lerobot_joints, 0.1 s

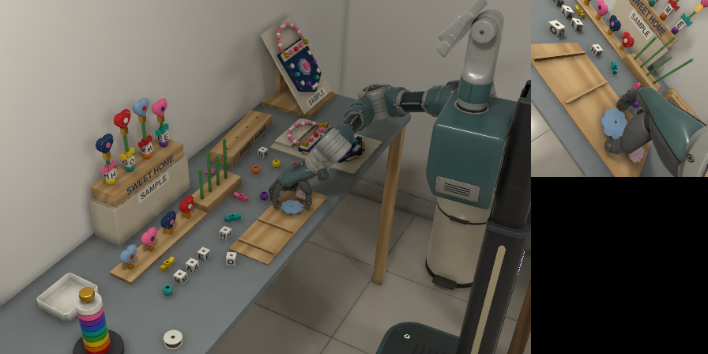R joints 68 20 -85 114 34 -85 74, 466 104 27, 1 0 -100, 95 31 0, 72, tips 15 4 124, 23 90 125, 6 91 125, -10 40 66, -21 39 60. Torso joints 621. Base. Camera -147 1460 1155, 38 -73 -57, -89 -46 0
{"j1.pos": 67.7, "j2.pos": 19.8, "j3.pos": -85.5, "j4.pos": 114.0, "j5.pos": 33.5, "j6.pos": -85.1, "j7.pos": 74.0, "grip.pos": 75, "thumb_x.pos": 15.3, "thumb_y.pos": 4.0, "thumb_z.pos": 124.3, "index_x.pos": 23.4, "index_y.pos": 90.4, "index_z.pos": 125.3, "middle_x.pos": 6.1, "middle_y.pos": 90.7, "middle_z.pos": 125.2, "ring_x.pos": -9.8, "ring_y.pos": 40.1, "ring_z.pos": 65.7, "little_x.pos": -20.8, "little_y.pos": 39.3, "little_z.pos": 59.7, "t1.pos": 621.5, "forward.pos": 0.0, "left.pos": 0.0, "turn_left.pos": 0.0}

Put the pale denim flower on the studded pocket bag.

{"j1.pos": 67.3, "j2.pos": 19.9, "j3.pos": -85.8, "j4.pos": 113.8, "j5.pos": 33.0, "j6.pos": -84.5, "j7.pos": 74.0, "grip.pos": 74, "thumb_x.pos": 15.5, "thumb_y.pos": 3.6, "thumb_z.pos": 124.3, "index_x.pos": 23.9, "index_y.pos": 90.4, "index_z.pos": 125.2, "middle_x.pos": 6.2, "middle_y.pos": 90.9, "middle_z.pos": 125.1, "ring_x.pos": -9.9, "ring_y.pos": 40.0, "ring_z.pos": 65.3, "little_x.pos": -20.8, "little_y.pos": 39.4, "little_z.pos": 59.2, "t1.pos": 621.5, "forward.pos": 0.0, "left.pos": 0.0, "turn_left.pos": 0.0}
